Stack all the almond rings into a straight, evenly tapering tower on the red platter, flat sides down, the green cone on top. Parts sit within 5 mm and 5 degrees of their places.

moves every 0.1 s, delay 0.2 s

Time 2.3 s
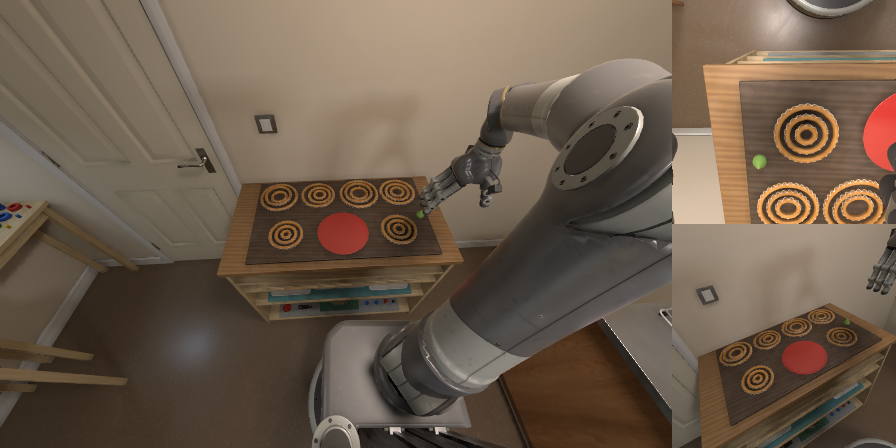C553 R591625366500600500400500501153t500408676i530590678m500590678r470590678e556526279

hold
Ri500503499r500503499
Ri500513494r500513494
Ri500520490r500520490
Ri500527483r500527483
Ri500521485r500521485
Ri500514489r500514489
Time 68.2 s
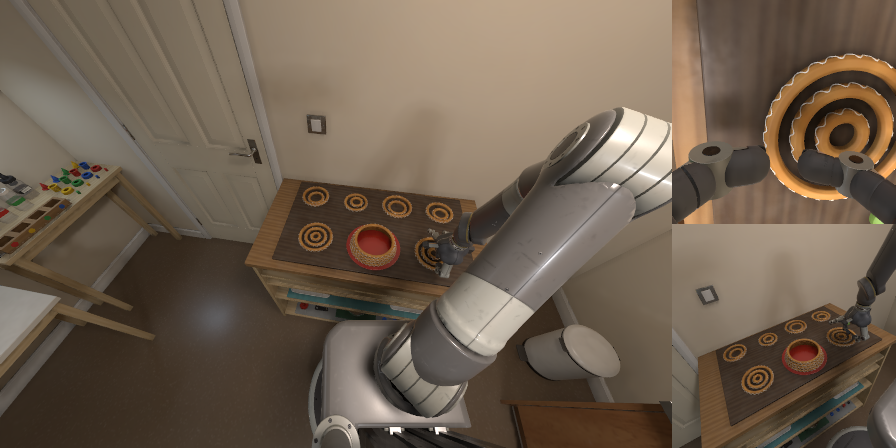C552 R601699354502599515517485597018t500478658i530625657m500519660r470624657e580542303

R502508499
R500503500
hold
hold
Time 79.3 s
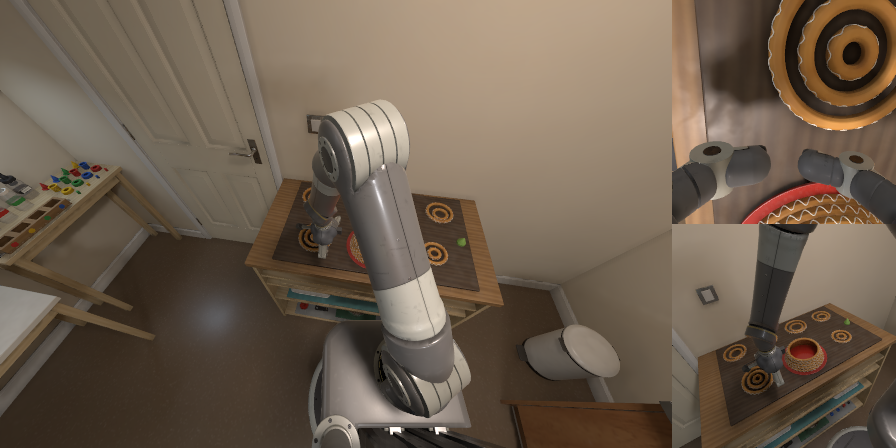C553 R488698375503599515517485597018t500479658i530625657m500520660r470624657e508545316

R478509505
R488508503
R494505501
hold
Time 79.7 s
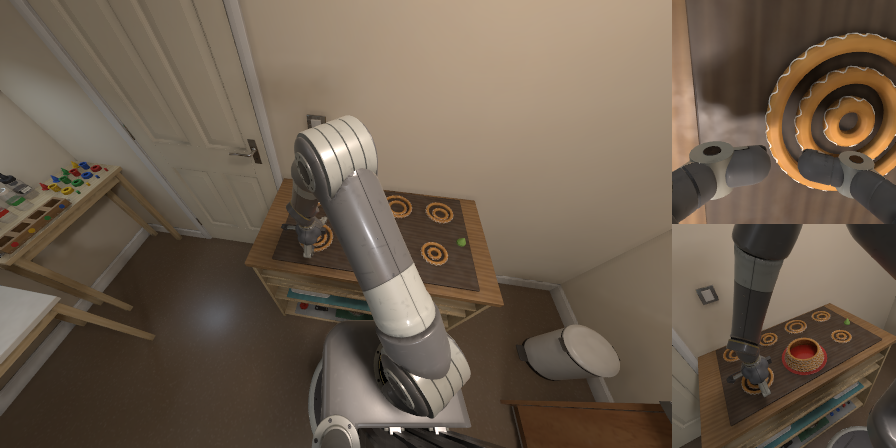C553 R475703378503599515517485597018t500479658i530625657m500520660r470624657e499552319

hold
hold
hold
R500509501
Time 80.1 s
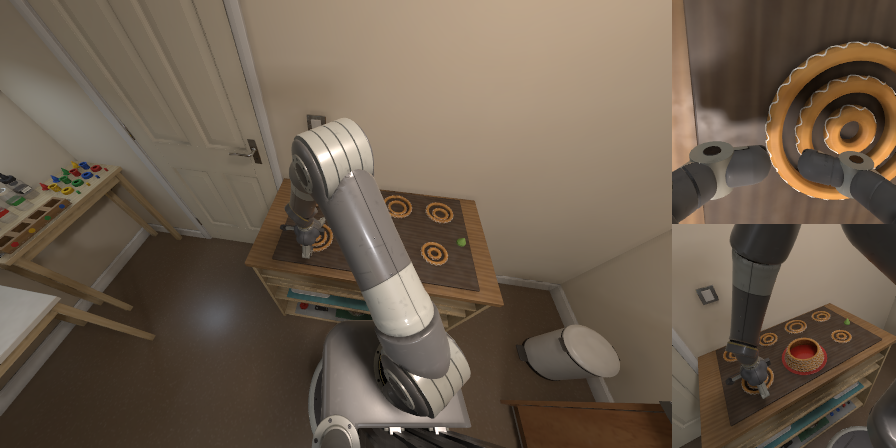C552 R474704378502599515517485597018t500479658i530625657m500520660r470624657e498553320

R500517501
R500519501
R500515500
R500511498
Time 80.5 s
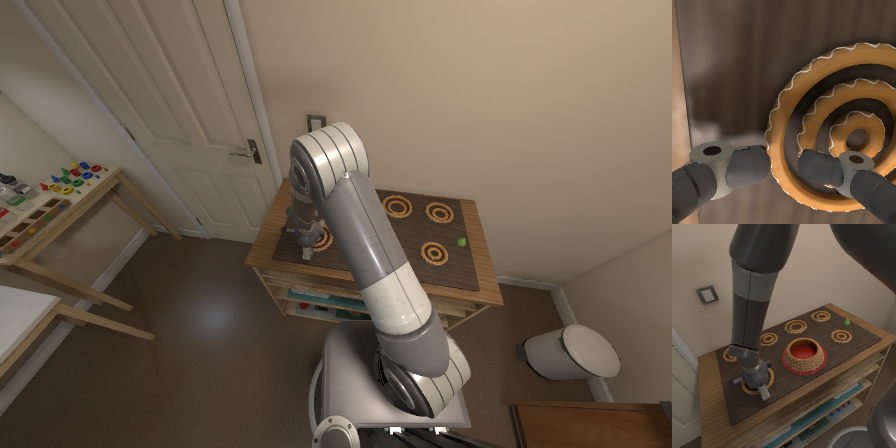C553 R474709379502599515516485597018t500479658i530625657m500520660r470624657e497556321

R499507497
R499504494
R499502490
R499501490
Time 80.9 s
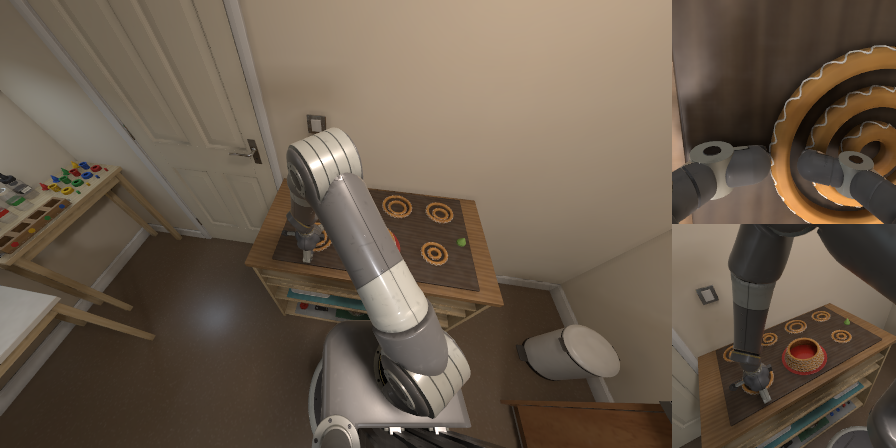C553 R474713378502599515517485597017t500479658i530625657m500519660r470624657e495559323

R499500491
R499500495
R499501499
R500502503
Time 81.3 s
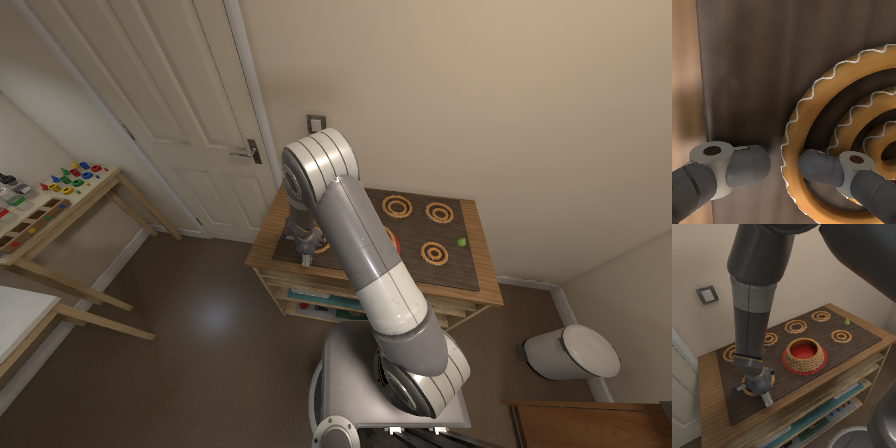C552 R473713374502599515517485597018t500479658i530625657m500520660r470624657e493558322

R501503504
R501502503
Rt500499500
hold
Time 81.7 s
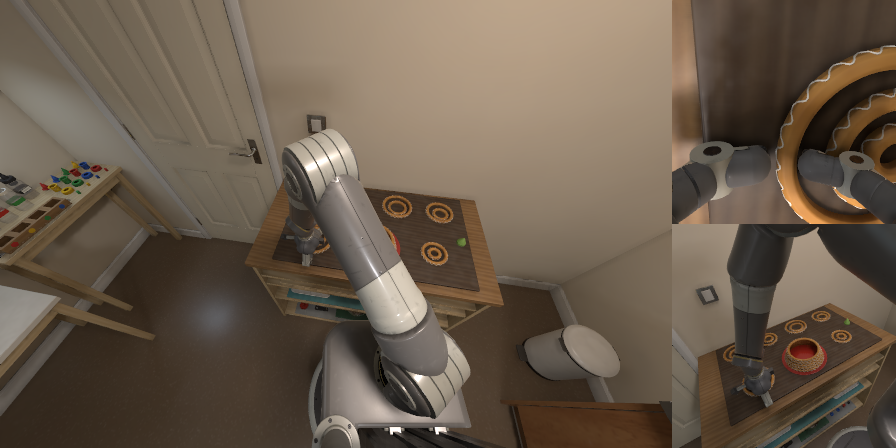C552 R473714375502599515517485597018t500479658i530625657m500520660r470624657e493559322

Rt500503501m500496500
Rt500504501m500495500
Rm500495500
Rt500504501m500495500
Rt500503500m500498500
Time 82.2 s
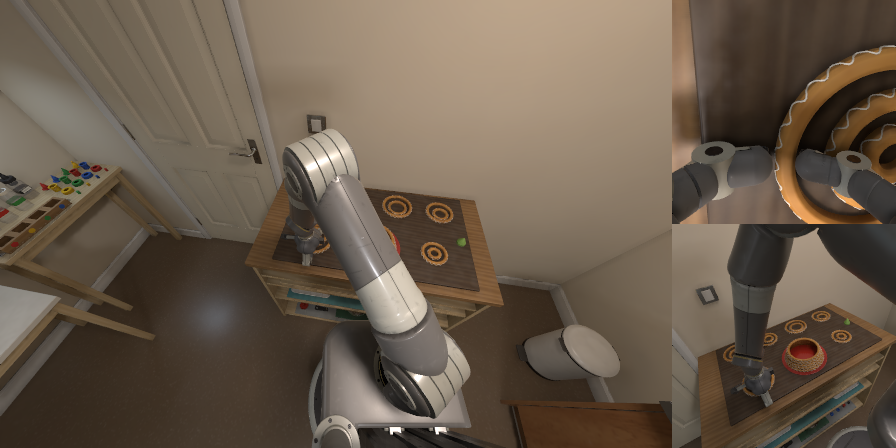C552 R473714375502599515516485597013t500481658i530625657m500517660r470624657e493559323

Rt500500501m500501500
Rt500501499i500498502m500495497r500499501
Ri500494505m500494497r500497503
Ri500493506r500496503
Rt500502499i500493506r500496503
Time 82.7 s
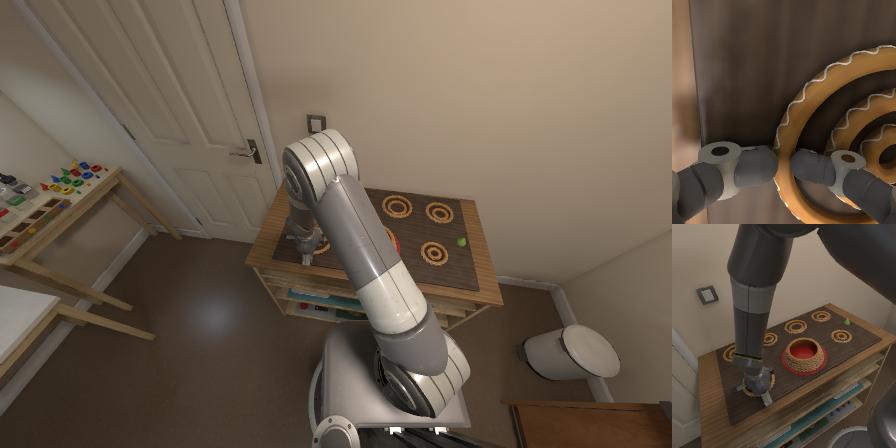C552 R473714375502599515517485597007t500484658i530624658m500514660r470624658e493559322

Ri500495504r500497503
Ri500496503r500494504
Ri500498501
R500501500499500500500
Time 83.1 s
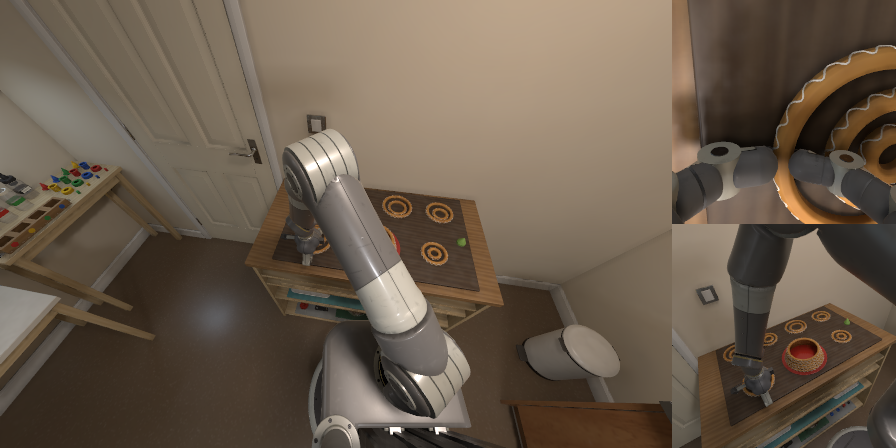C552 R473714375502599515517485597007t500483657i530616664m500513660r470619662e493559322

Ri500499500r500499501
R501500501498500500500
R501499502497500500500
R500499503496500501500
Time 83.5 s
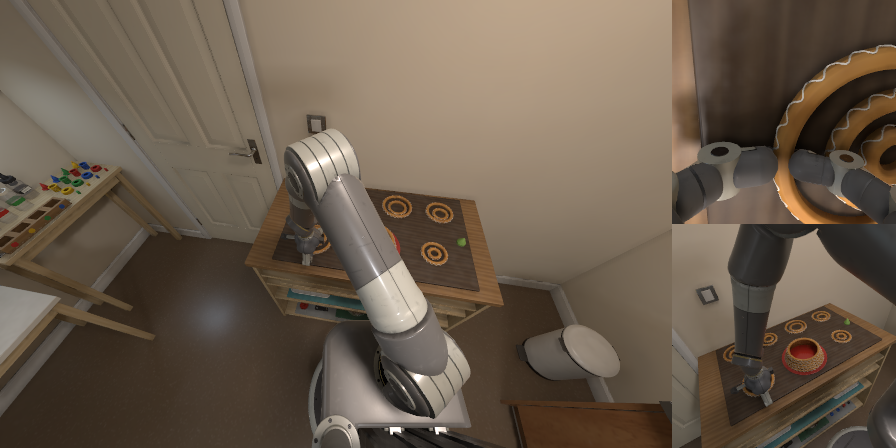C552 R473714375502599514517486598007t500484657i530614665m500513660r470614665e494559323

R500499502496500501500
R501498502496500501500
R501499503495500501500t500503498i500498502m500495498r500498501
R501499503494500501500t500504498i500497503m500494498r500496502
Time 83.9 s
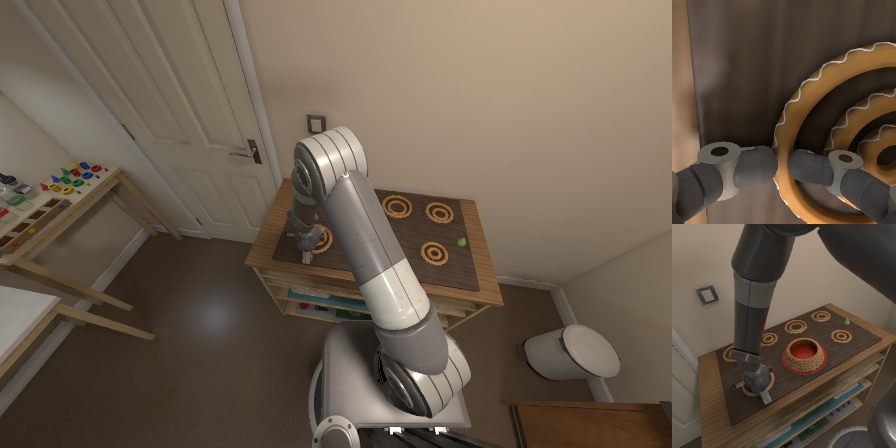C552 R473713376502600509517491598006t500483658i530614665m500513660r470615665e497560326

R501499503495500501500i500496503m500493497r500495504
R500500502496500501500t500505497i500494504m500492496r500494504
Rt500506497i500494504m500491496r500493505
R501502501497500500500i500492505m500491495
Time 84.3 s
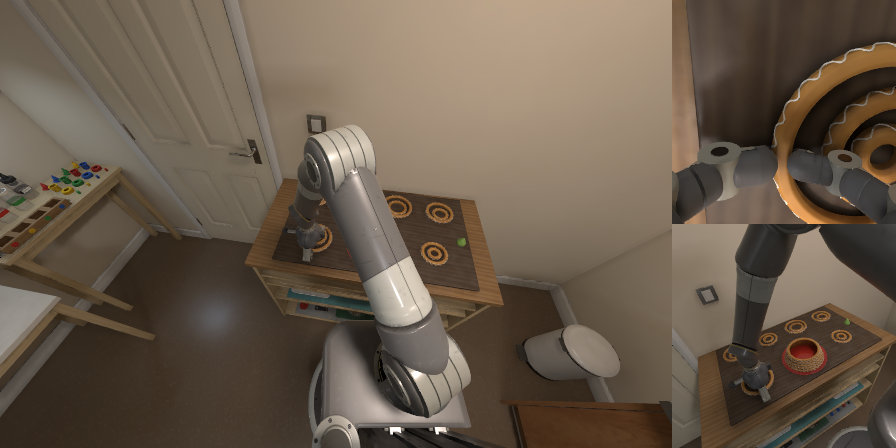C552 R473712377500600504517496598006t500483658i530613666m500512660r470613666e501560328

Rt500507496i500492505m500490495r500492505
Rt500508496i500492505m500489494
R500504499i500492505m500488494r500492505
hold
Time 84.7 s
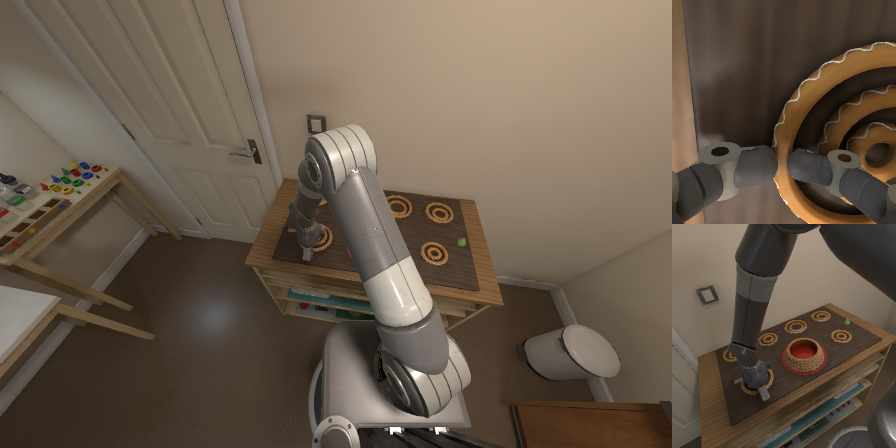C552 R474711378501600504517496598006t500484658i530610668m500512660r470610668e501560328

R500502499t500509495i500492505m500486492r500492505
R501499499
R501497500497500500500
R501495500499500500500i500492505r500492505
R500492500501500500500
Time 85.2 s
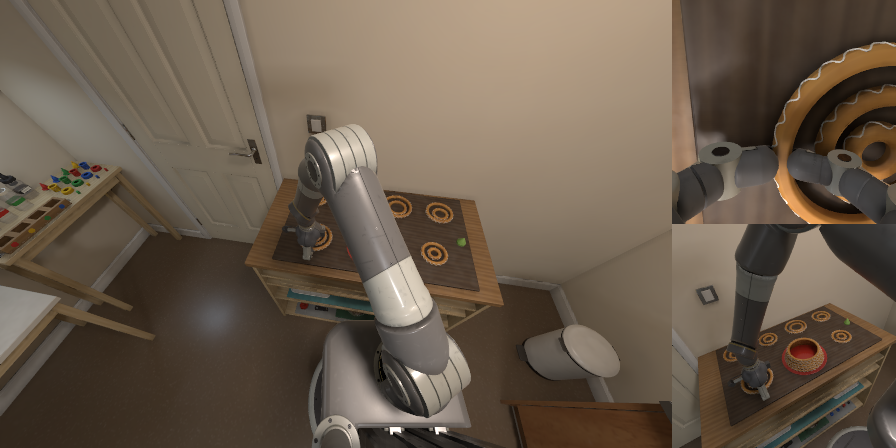C553 R474711378501600504517496598005t500484658i530607670m500512661r470608670e502559328

R500490500503500500500i500495503r500495502
R500488499505500499500
R500486499506500499500
R499484499506500499500m500485491r500496501
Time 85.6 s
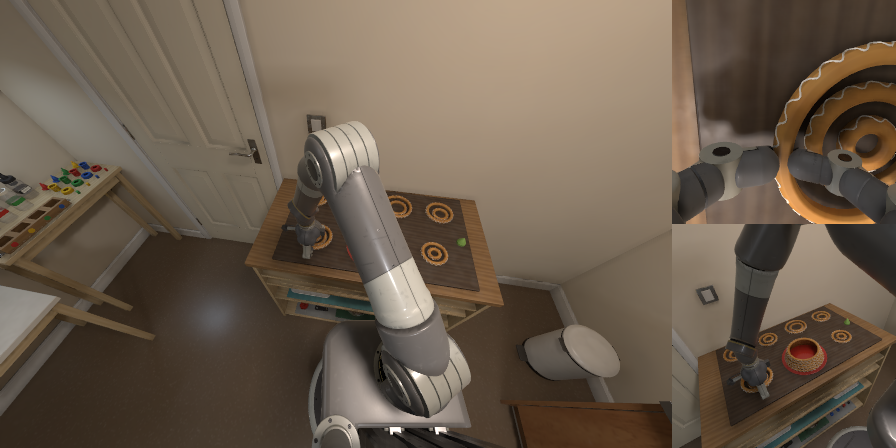C553 R474708378501600507517493598005t500484658i530600675m500513661r470600675e502557325

R500484499505500499500
R502482499503500499500
R504480499502500499500
R514479498502500499500
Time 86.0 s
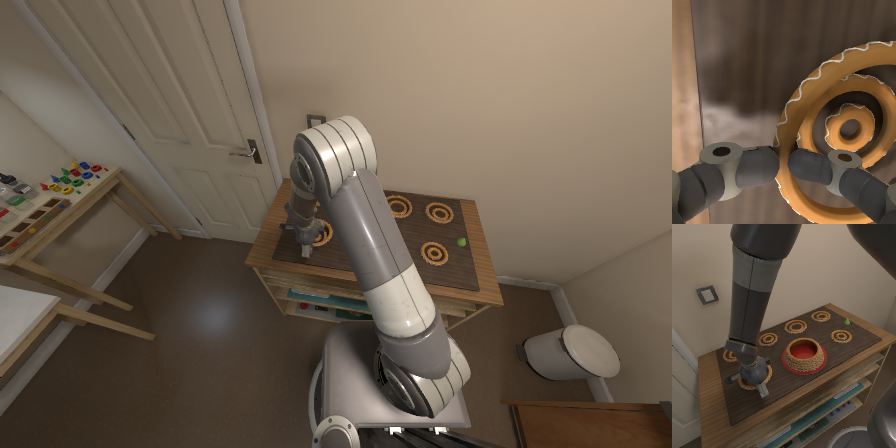C552 R474701378502599515517485597005t500485658i530599675m500513661r470595676e499551318

R526481495502500500500
R538485492502500500500
R544489491
R546492491
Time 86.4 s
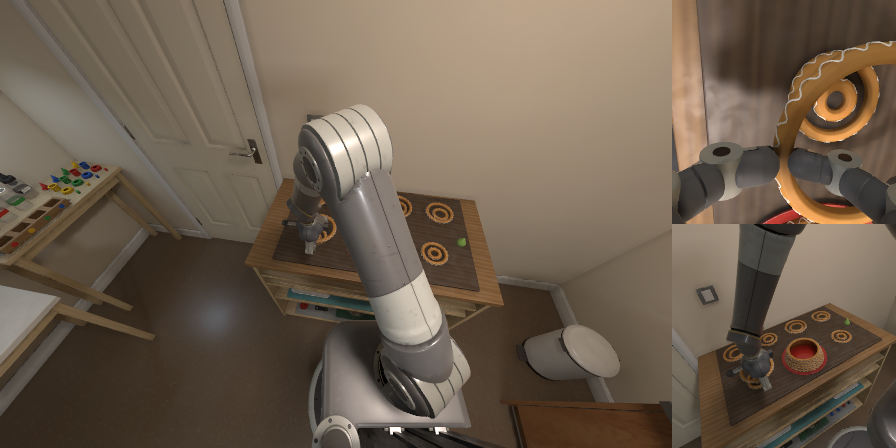C552 R480692376503598518517481597005t500485658i530599675m500513661r470594676e504544312

R547494491
R548495491
R547496491
R547497491m500484490
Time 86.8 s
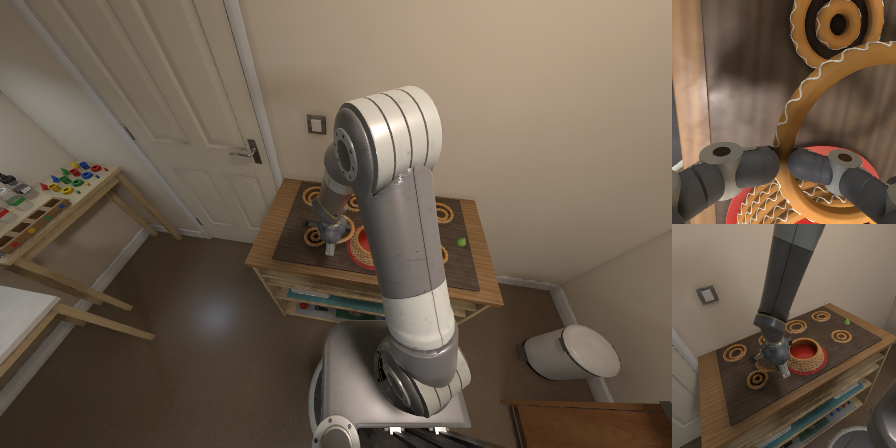C553 R500689372503598519517480597005t500485658i530599675m500513662r470594676e515538308

R546497491
R544498492
R541500492
R534502493
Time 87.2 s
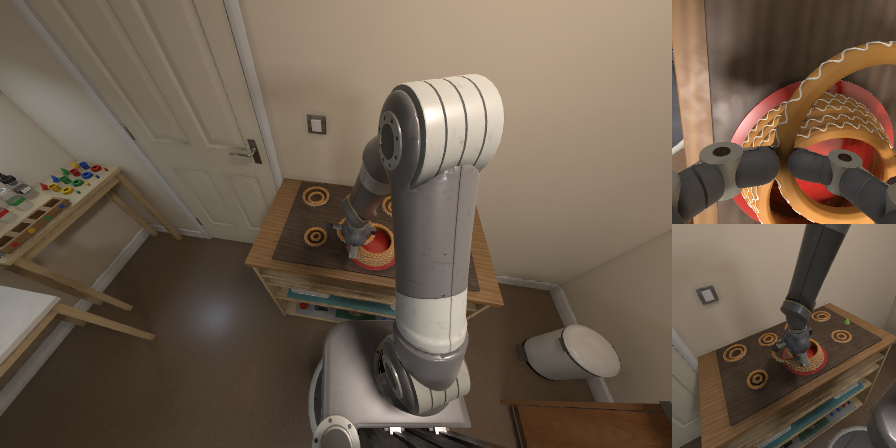C553 R521687368503598519517480597005t500485658i530599675m500513662r470594676e527534305

R526503495
R517504497
R510505498
R505503499
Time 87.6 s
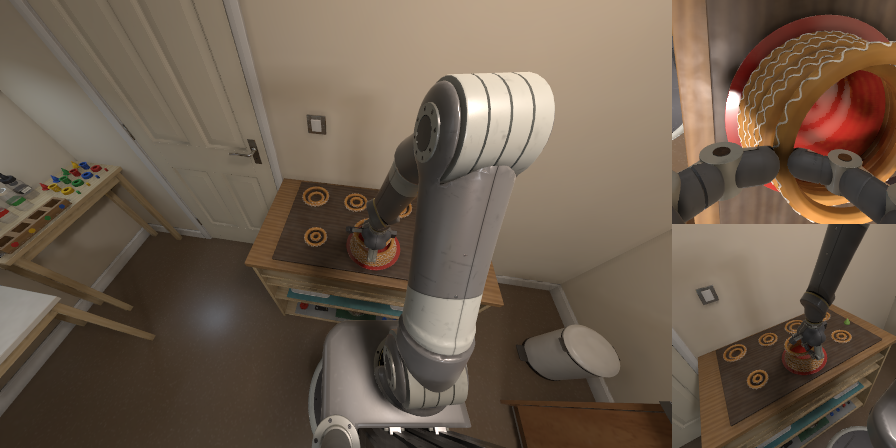C552 R536688365503598519517481597005t500485658i530599675m500513661r470594676e536533305

hold
R500500500
hold
R500501500
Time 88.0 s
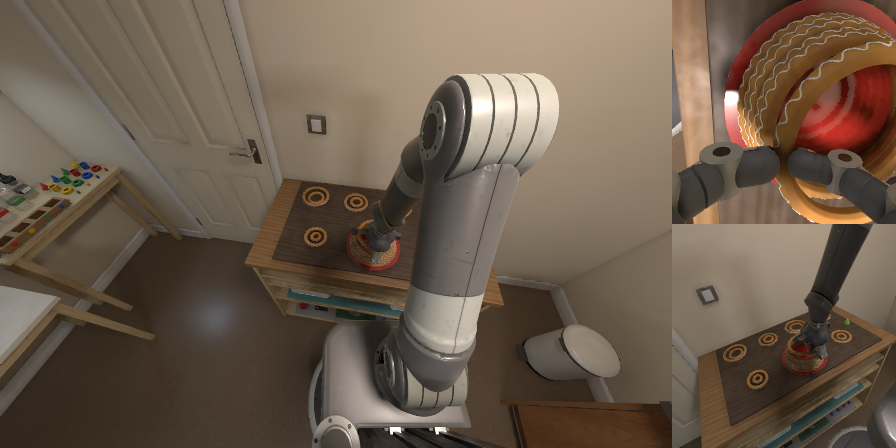C553 R539689364503598519517481597005t500485658i530599675m500513661r470594676e537533306

R500506500
R500511500
R499513501
R499511500501500500500
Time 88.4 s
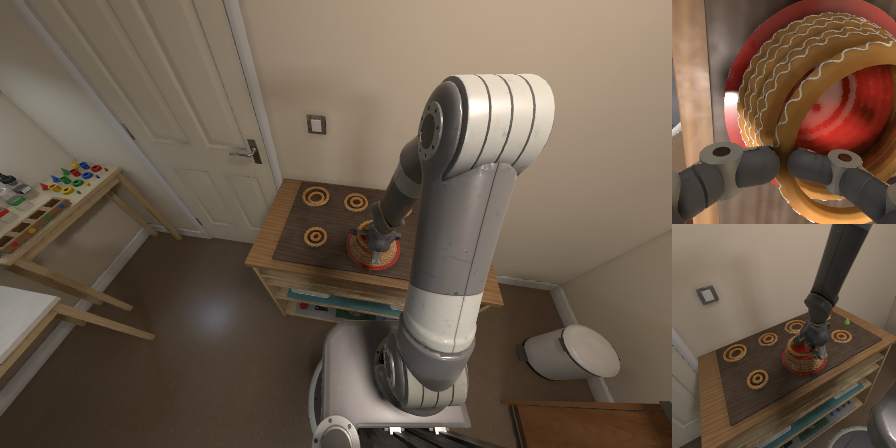C552 R539690364503598519517481597005t500485658i530599675m500513661r470594676e537534307

R500508499
R500506500t500506497m500487492
R500503500t500502499m500496498
Rt500499500m500501500
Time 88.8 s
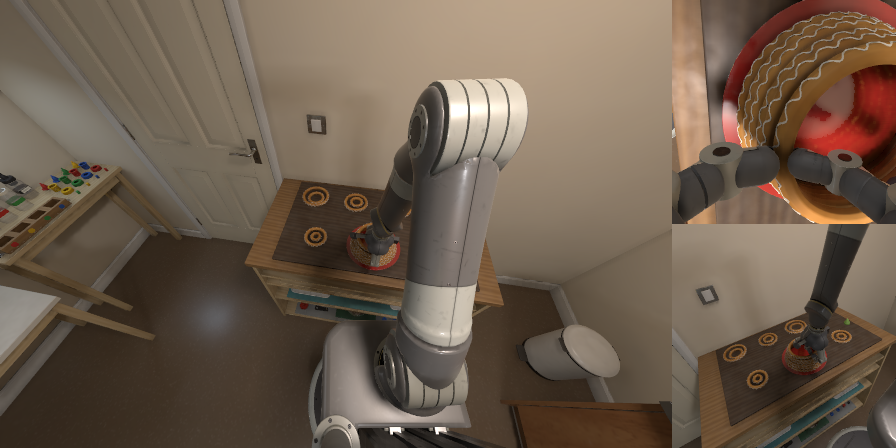C553 R539695364503598520517480597005t500485658i530599675m500513661r470594676e536537312

Rt500498500m500502500
Rt500496500m500504500
Rt500495500m500505500
Ri500513492m500506500r500513493
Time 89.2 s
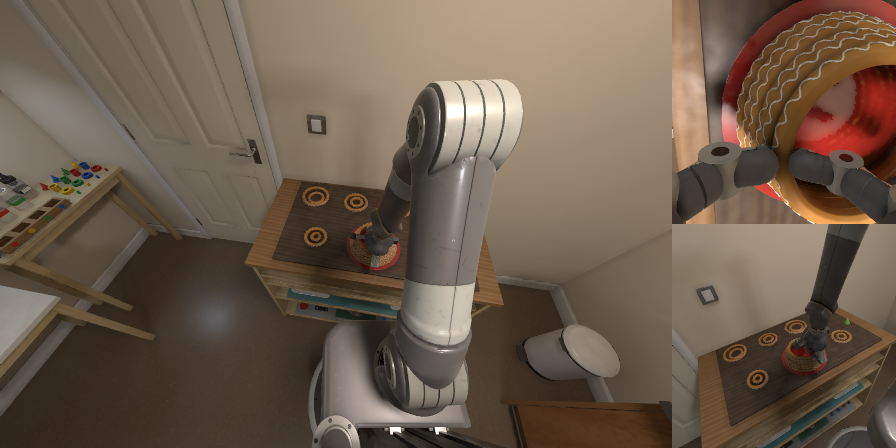C552 R539696364503598520517480597008t500483658i530599675m500514661r470594676e536537313

Ri500519488m500504499r500517491
R500498500i500519487m500502499r500521488
R500495500i500512491m500500499r500514491
R501492500i500508493r500511492
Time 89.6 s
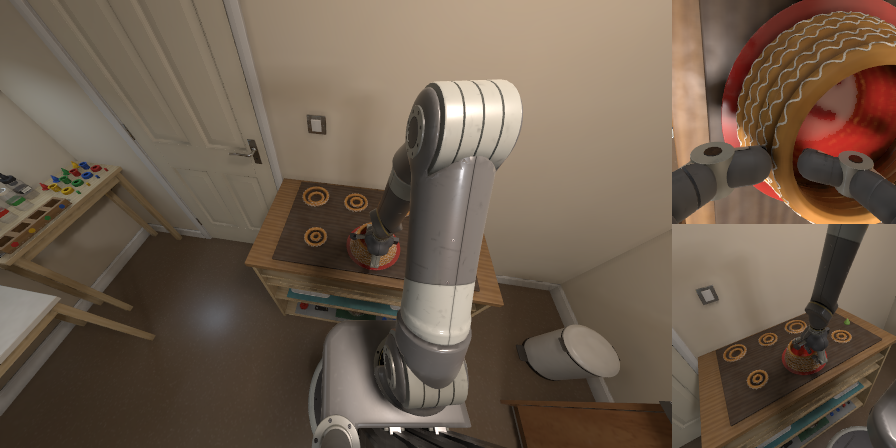C553 R539696364503598520517480597017t500479658i530613667m500520661r470607669e536537313

R501488500i500505495r500509493
R502484503i500504497
R504482507
R510483518
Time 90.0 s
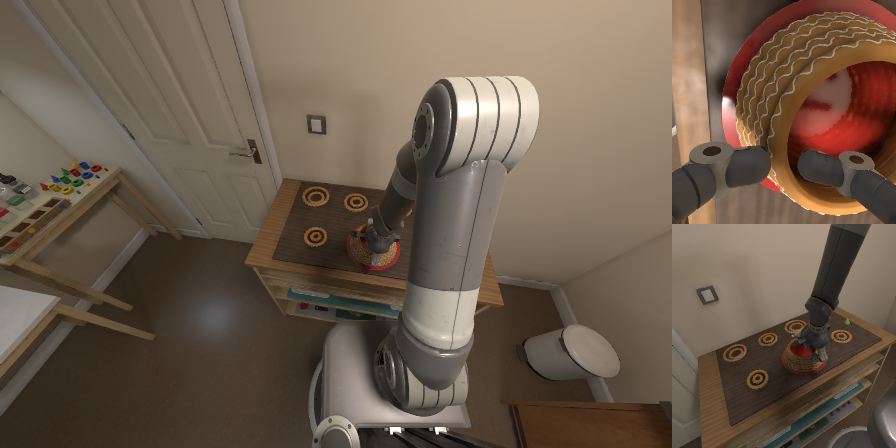C553 R539692365503598520517480597018t500479658i530623659m500520660r470623658e536535309

R517486530
R523491538499500500500
R526496543
R527499545499500500500e522517524
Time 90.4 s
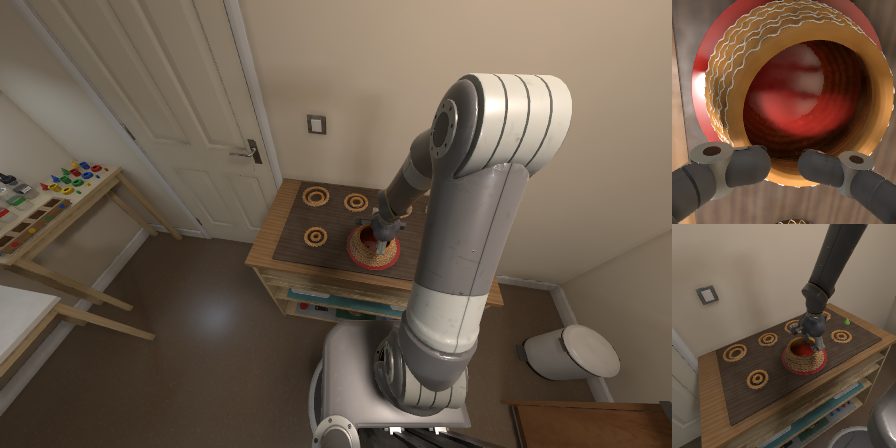C552 R545685374503598520517480597018t500479658i530625657m500520660r470625657e541533306

R527502546498500500500
R528504546
R527506546499500500500
R527509544
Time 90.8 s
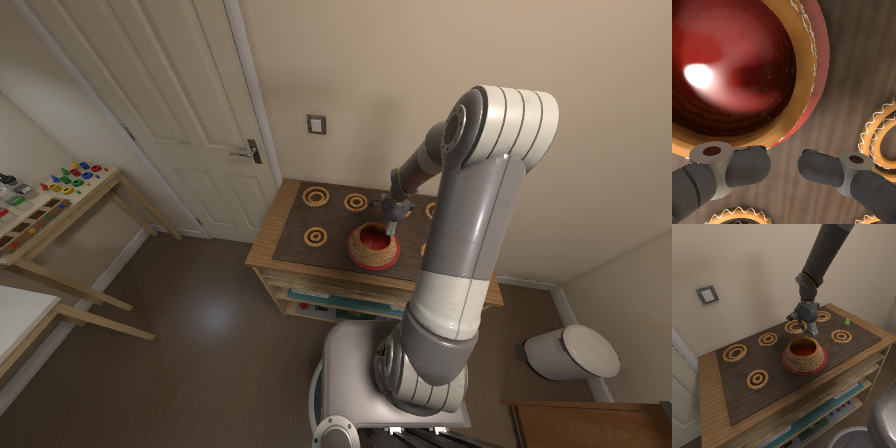C552 R557685394503599517517483597018t500479658i530624657m500520660r470625657e550541317

R527512544500500500500
R525516542
R522521538500500500500
R517525528
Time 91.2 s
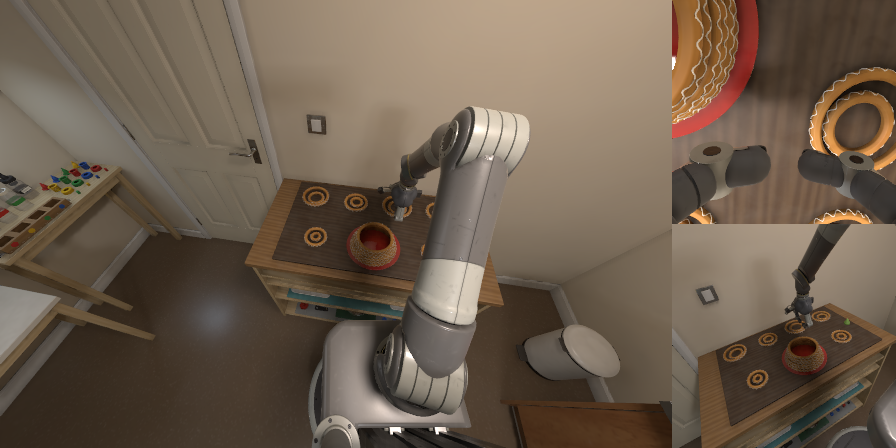C553 R569689414503599515517485597018t500479658i530624657m500520660r470625657e557553329

R511527518
R505522509
R501516503
R500509500
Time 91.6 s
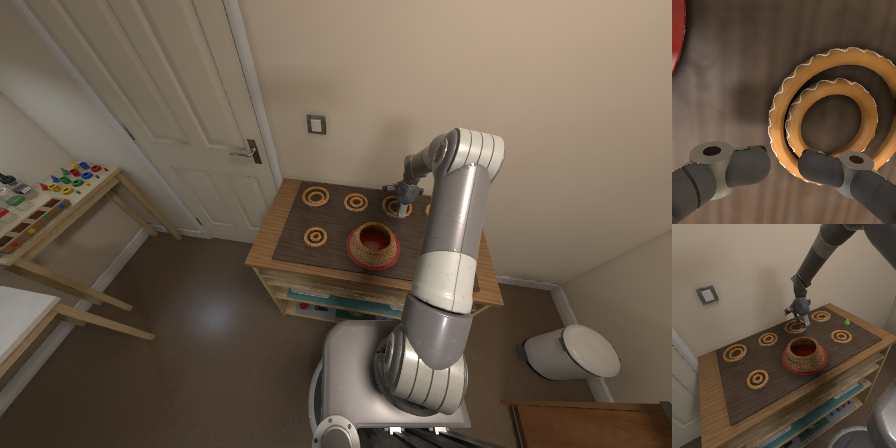C553 R575700425502599514517486598018t500479658i530624657m500520660r470625657e562568339

hold
hold
hold
R500509500
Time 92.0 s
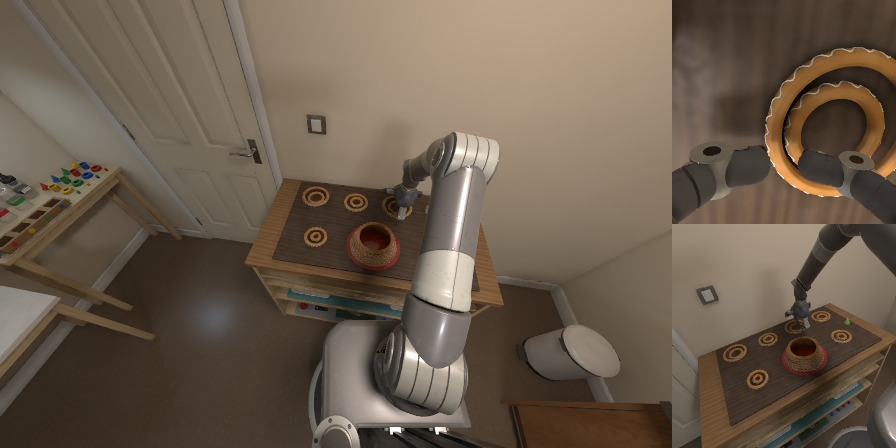C553 R576704425503599514517485598018t500479658i530624657m500520660r470625657e563571341

R500518501
R500519501
R500515500
R499511498
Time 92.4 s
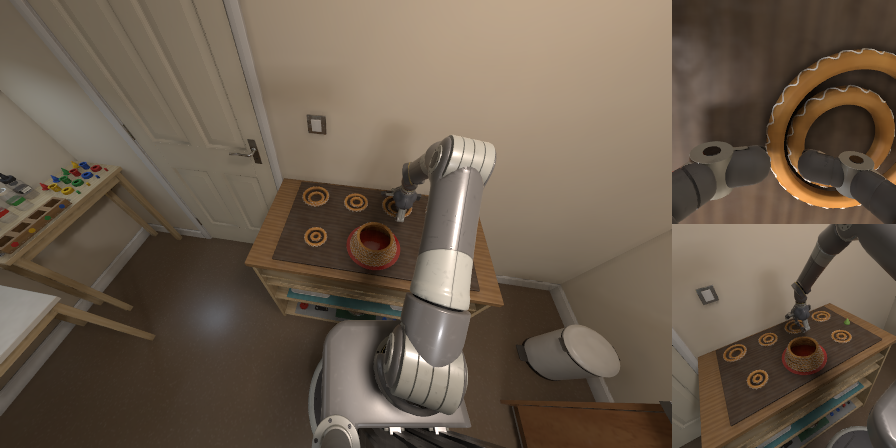C553 R576709425503599514517485598018t500479658i530624657m500520660r470625657e563573343

R499507497
R498504492
R498503485
R498502483
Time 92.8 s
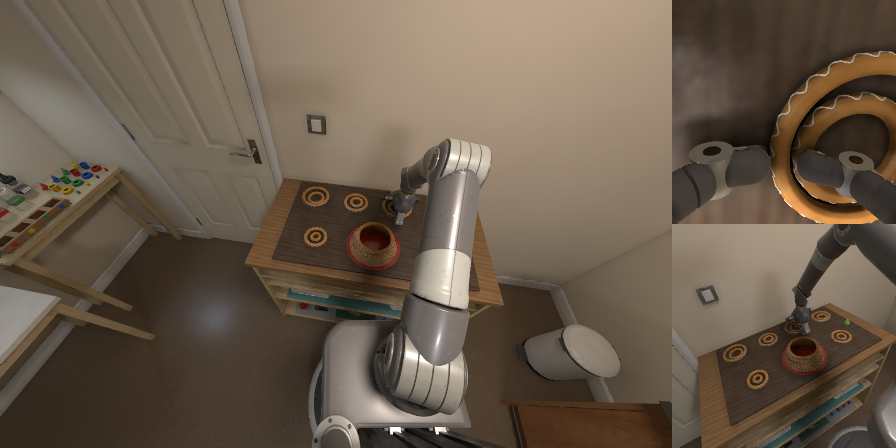C553 R575713425503599515517485597017t500479658i530624657m500519659r470625657e563576344

R498502486m500500501
R498500492
R499500498
R500502502
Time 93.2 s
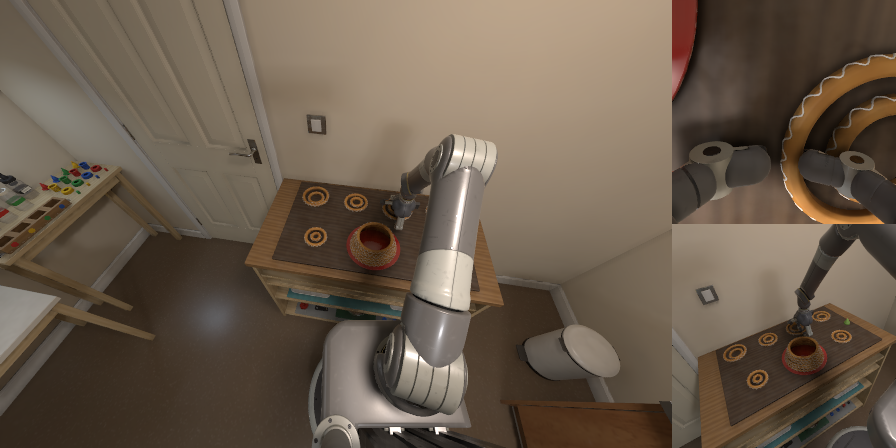C553 R575713419503599515517485597018t500479658i530624657m500520660r470625657e563572342

R501503504t500504500m500495500
R500502503t500505500
R500501502m500494500
Rt500503501m500500499
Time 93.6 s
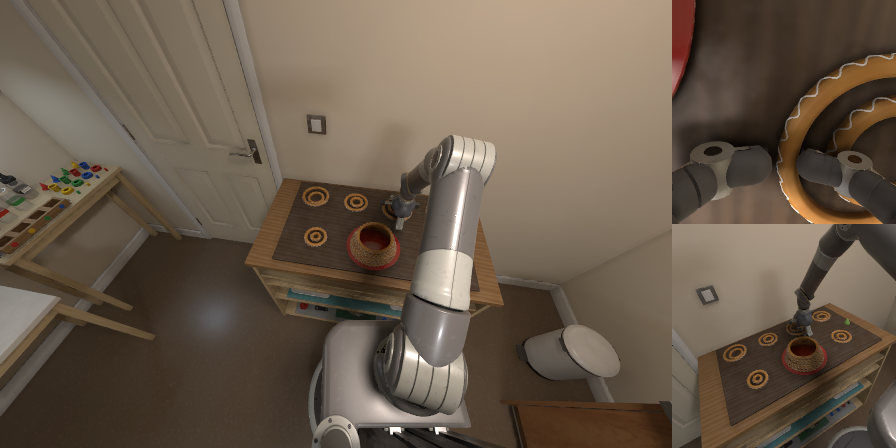C552 R575714419503599515517485597014t500481657i530624657m500518661r470625657e563573343

R500501501t500503501
Rt500499499m500497498
R500501500t500500499i500497503m500493498r500497503
R500500500i500495504r500495504
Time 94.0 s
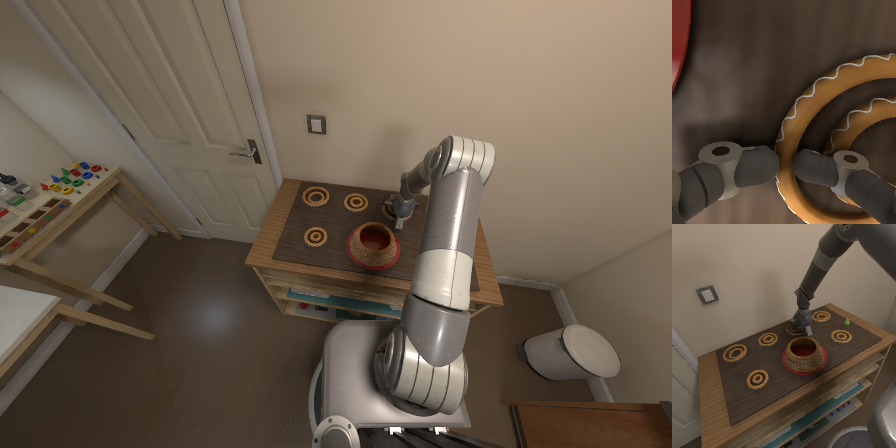C552 R575714420503599515517485597009t500484658i530624657m500516660r470625657e563573343

Ri500495504r500495504
R500499500t500502499i500496503r500496503
Ri500494504r500494504
Rt500503499i500494504r500494504
hold
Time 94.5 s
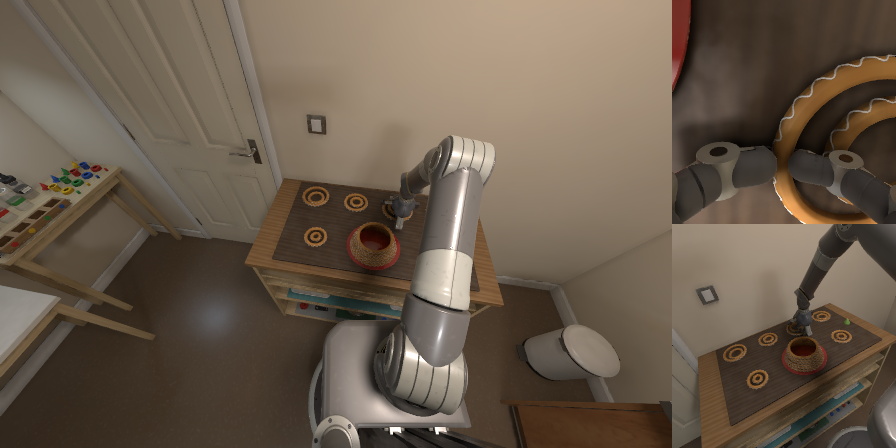C553 R575714420503599515517485598007t500483657i530619662m500513660r470619662e563573343

Ri500497503m500495498r500497503
R500500501t500504498i500496503m500494497r500496503
Ri500495503m500493497r500495503
R501498501t500505498r500496503
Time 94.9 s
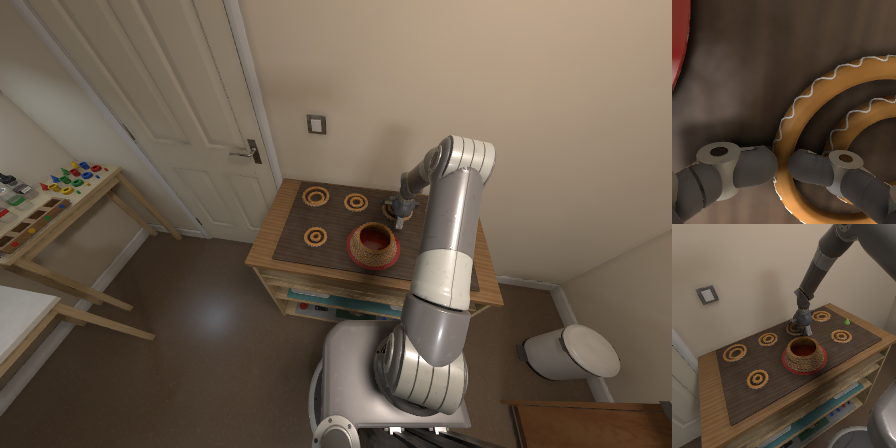C553 R575714420503599515517485597007t500483658i530613666m500513660r470614666e563573343

R501497502t500506497i500495503m500492496r500495503
R501496504i500495503m500491495r500494503
R500495505t500507497i500494503m500490495
R500492504i500495503m500489494r500495503
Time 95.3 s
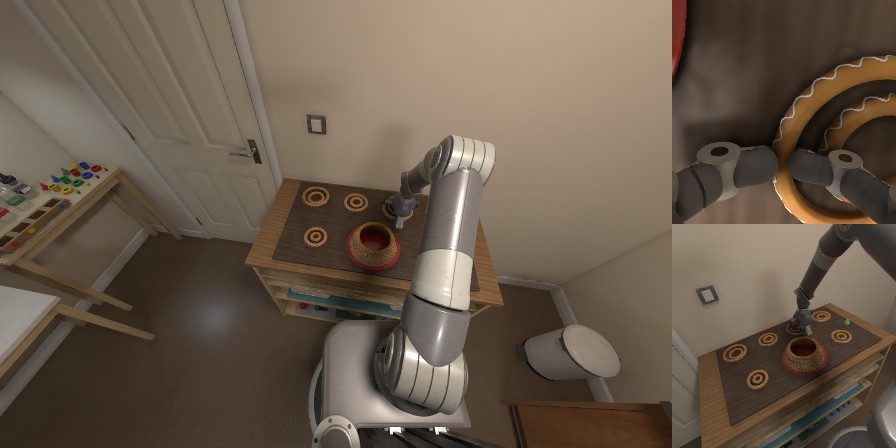C552 R575713420503599515517485597006t500483658i530608669m500513660r470608669e563573343

R500489501t500507496i500495503m500488493r500495503
R500487500t500508496i500495503m500486492r500494503
R500485499i500495503r500495502
R500482499
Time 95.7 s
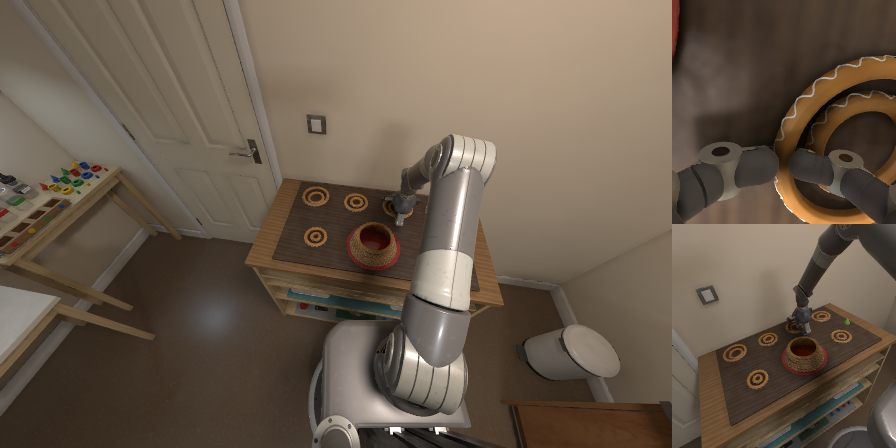C553 R575710422503599515517485598006t500484658i530602673m500513661r470601673e563572342

R499478497502500500500i500497501r500497501
R495474490503500500500
R490469484504499499500
R484471474504498499500
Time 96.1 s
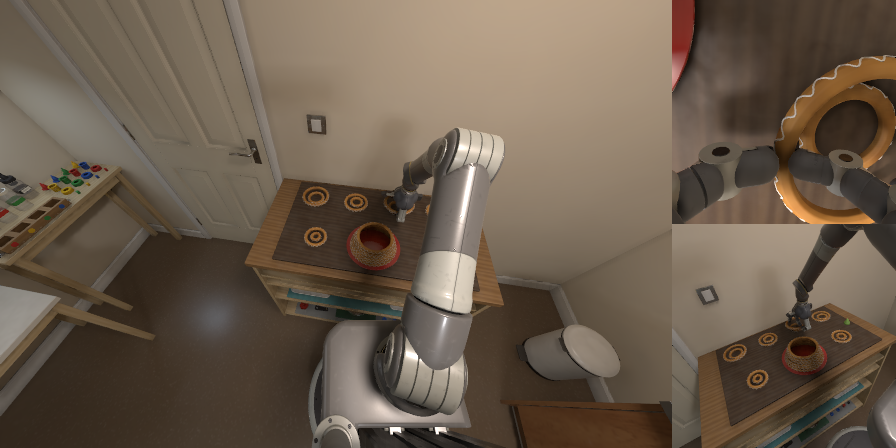C553 R575702421503599516517484597006t500484658i530596676m500513661r470596675e562566339

R478475466
R476481461501498500500
R474486459
R473491458499498500500
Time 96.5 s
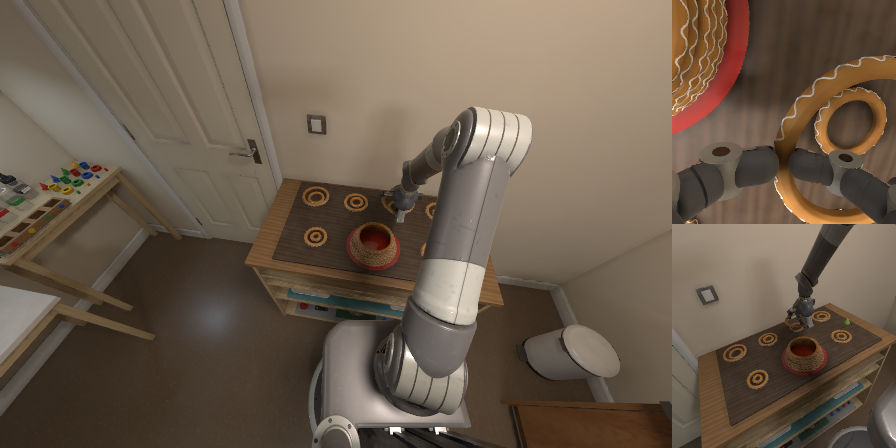C552 R568690411503598521515478597006t500484658i530595676m500513661r470595676e557551328

R473493457499498500500
R473495457499498501500
R474496458499498501500
R475498460
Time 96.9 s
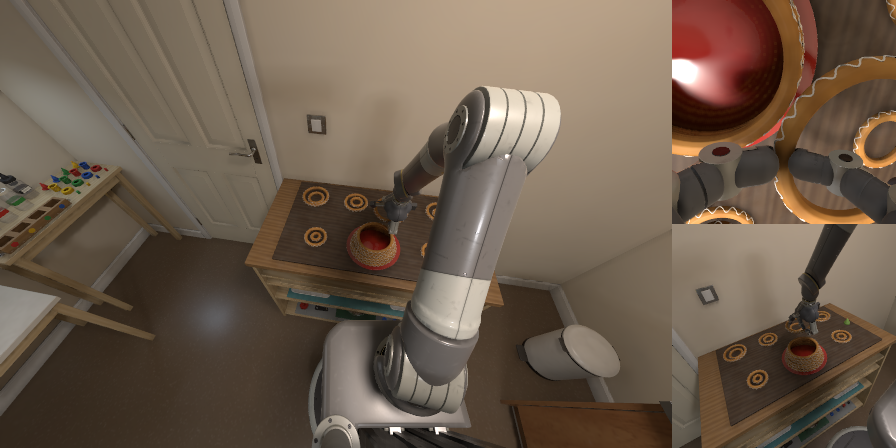C553 R556685392503597522511478597006t500484658i530595676m500513661r470595676e550540315

R476500462499499500500
R480502468
R485503475500499500500
R490505484
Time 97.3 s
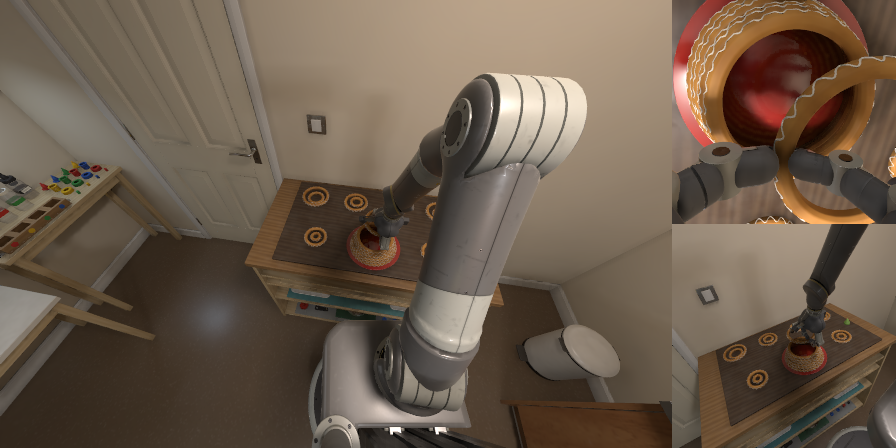C553 R545684374502598522509478597006t500484658i530595676m500513661r470595676e543533305

R494506490
R497504496499500500500
hold
hold
